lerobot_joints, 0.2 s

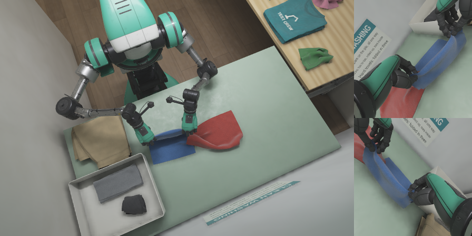R joints 101 50 -73 115 61 -78 53, 569 -112 118, 5 2 -100, 98 20 5, 0, tips 20 48 121, 25 59 127, 4 53 123, -12 50 122, -27 53 109. L joints 71 25 -35 105 45 -93 20, 596 72 120, 5 -3 -100, -89 45 -6, 0, tips 18 -44 122, 23 -60 126, 4 -58 125, -13 -53 122, -28 -55 109. Torso joints 135. Base. Camera 831 -52 1206, -27 9 -96, 39 92 -2
{"right_j1.pos": 101.1, "right_j2.pos": 50.0, "right_j3.pos": -73.0, "right_j4.pos": 114.9, "right_j5.pos": 61.4, "right_j6.pos": -78.4, "right_j7.pos": 52.6, "right_grip.pos": 0, "right_thumb_x.pos": 20.4, "right_thumb_y.pos": 47.8, "right_thumb_z.pos": 121.4, "right_index_x.pos": 24.7, "right_index_y.pos": 59.5, "right_index_z.pos": 126.8, "right_middle_x.pos": 3.7, "right_middle_y.pos": 53.5, "right_middle_z.pos": 123.3, "right_ring_x.pos": -12.5, "right_ring_y.pos": 50.0, "right_ring_z.pos": 121.8, "right_little_x.pos": -27.2, "right_little_y.pos": 52.8, "right_little_z.pos": 109.4, "left_j1.pos": 71.5, "left_j2.pos": 25.0, "left_j3.pos": -34.8, "left_j4.pos": 104.7, "left_j5.pos": 45.2, "left_j6.pos": -93.5, "left_j7.pos": 19.9, "left_grip.pos": 0, "left_thumb_x.pos": 17.7, "left_thumb_y.pos": -44.3, "left_thumb_z.pos": 122.1, "left_index_x.pos": 22.7, "left_index_y.pos": -59.8, "left_index_z.pos": 126.0, "left_middle_x.pos": 3.6, "left_middle_y.pos": -58.2, "left_middle_z.pos": 125.3, "left_ring_x.pos": -12.7, "left_ring_y.pos": -52.6, "left_ring_z.pos": 121.7, "left_little_x.pos": -27.9, "left_little_y.pos": -54.8, "left_little_z.pos": 109.3, "t1.pos": 135.4, "forward.pos": 0.0, "left.pos": 0.0, "turn_left.pos": 0.0}

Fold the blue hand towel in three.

{"right_j1.pos": 101.1, "right_j2.pos": 50.0, "right_j3.pos": -73.0, "right_j4.pos": 114.8, "right_j5.pos": 61.5, "right_j6.pos": -78.4, "right_j7.pos": 52.6, "right_grip.pos": 0, "right_thumb_x.pos": 19.7, "right_thumb_y.pos": 71.8, "right_thumb_z.pos": 107.5, "right_index_x.pos": 20.0, "right_index_y.pos": 36.1, "right_index_z.pos": 117.0, "right_middle_x.pos": 4.3, "right_middle_y.pos": 48.3, "right_middle_z.pos": 120.6, "right_ring_x.pos": -12.5, "right_ring_y.pos": 49.9, "right_ring_z.pos": 121.8, "right_little_x.pos": -27.3, "right_little_y.pos": 52.7, "right_little_z.pos": 109.4, "left_j1.pos": 71.5, "left_j2.pos": 25.0, "left_j3.pos": -34.8, "left_j4.pos": 104.6, "left_j5.pos": 45.2, "left_j6.pos": -93.5, "left_j7.pos": 19.9, "left_grip.pos": 0, "left_thumb_x.pos": 19.5, "left_thumb_y.pos": -70.8, "left_thumb_z.pos": 107.7, "left_index_x.pos": 20.1, "left_index_y.pos": -39.7, "left_index_z.pos": 117.7, "left_middle_x.pos": 4.4, "left_middle_y.pos": -48.0, "left_middle_z.pos": 120.4, "left_ring_x.pos": -12.7, "left_ring_y.pos": -52.5, "left_ring_z.pos": 121.7, "left_little_x.pos": -27.8, "left_little_y.pos": -55.2, "left_little_z.pos": 109.3, "t1.pos": 135.4, "forward.pos": 0.0, "left.pos": 0.0, "turn_left.pos": 0.0}
